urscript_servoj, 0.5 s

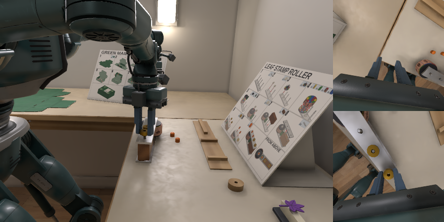R joints 99 24 -106 111 -87 76 -161, 383 -51 89, 0 -1 -100, 91 -41 0, 25. L joints 107 69 -109 116 -86 84 -122, 401 310 130, 1 -1 -100, 21 -98 1, 36. Torso joints 337. Base. Camera 410 -676 328, 5 96 -28, 100 -4 3
servoj([1.7306, 0.4158, -1.8588, 1.9324, -1.5115, 1.3190, -2.8050]) # right
rq_move(197) # right
servoj([1.8663, 1.2010, -1.8976, 2.0175, -1.4948, 1.4695, -2.1319]) # left
rq_move(172) # left
set_torso([0.337])
set_base([0.000, 0.000, 0.0000])

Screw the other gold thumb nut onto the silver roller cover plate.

servoj([1.7195, 0.4126, -1.8664, 1.9280, -1.5238, 1.3113, -2.8041]) # right
rq_move(255) # right
set_base([0.000, 0.000, 0.0001])
